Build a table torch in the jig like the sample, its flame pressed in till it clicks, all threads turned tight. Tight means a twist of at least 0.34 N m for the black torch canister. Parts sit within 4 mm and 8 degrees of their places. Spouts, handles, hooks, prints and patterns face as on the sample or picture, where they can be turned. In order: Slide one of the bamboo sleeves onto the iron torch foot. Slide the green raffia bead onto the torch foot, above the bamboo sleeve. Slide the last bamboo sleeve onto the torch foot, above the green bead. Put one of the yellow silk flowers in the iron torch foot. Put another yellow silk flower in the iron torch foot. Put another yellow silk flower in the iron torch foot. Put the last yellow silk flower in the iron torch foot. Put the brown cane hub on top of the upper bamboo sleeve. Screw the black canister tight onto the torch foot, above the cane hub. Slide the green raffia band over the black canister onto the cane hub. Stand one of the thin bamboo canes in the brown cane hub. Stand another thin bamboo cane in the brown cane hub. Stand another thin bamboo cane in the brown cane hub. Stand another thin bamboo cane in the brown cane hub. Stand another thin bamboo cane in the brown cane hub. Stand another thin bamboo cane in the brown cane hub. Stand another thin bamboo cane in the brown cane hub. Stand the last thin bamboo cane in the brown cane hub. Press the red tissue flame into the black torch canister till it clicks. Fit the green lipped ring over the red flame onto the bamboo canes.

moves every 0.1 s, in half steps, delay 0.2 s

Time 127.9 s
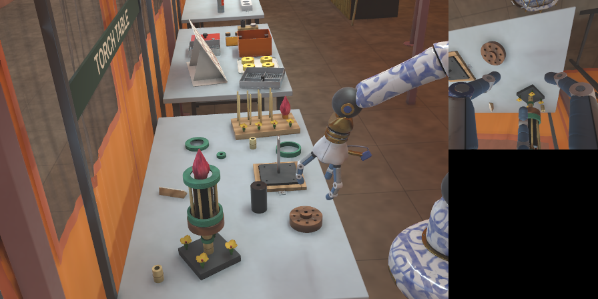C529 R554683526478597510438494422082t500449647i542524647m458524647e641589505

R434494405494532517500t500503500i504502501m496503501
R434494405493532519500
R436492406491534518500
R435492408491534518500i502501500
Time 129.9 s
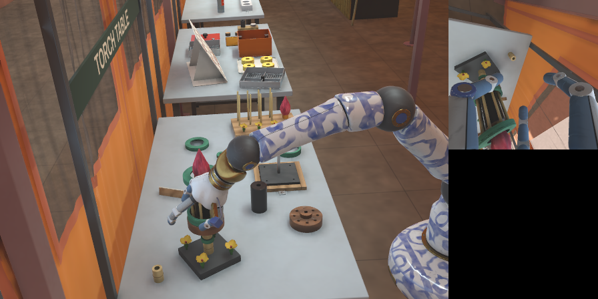C529 R468677492444579524424439522077t500453647i541523647m460523647e583612491

R478600524500504504500
R486610515
R490614513499500502500
R491610511499500502500
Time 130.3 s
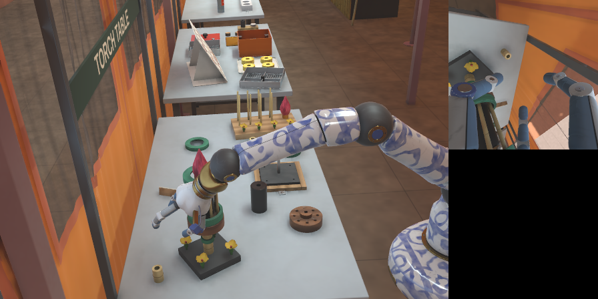C529 R458691500442577525428437528077t500453647i541523647m460523647e574621492

R492598509499502502500
R494582506
R497556505
R498534503
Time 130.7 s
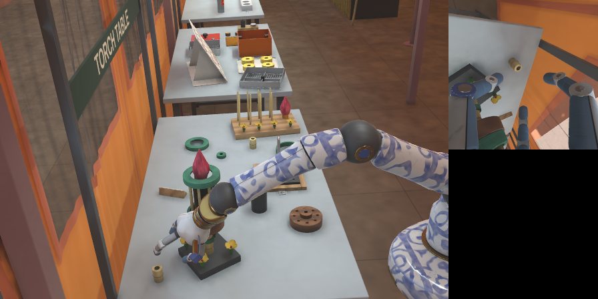C529 R456713503441577525429436529077t500453647i541523647m460523647e568631490

R499514502499500502500
hold
R502498501
hold
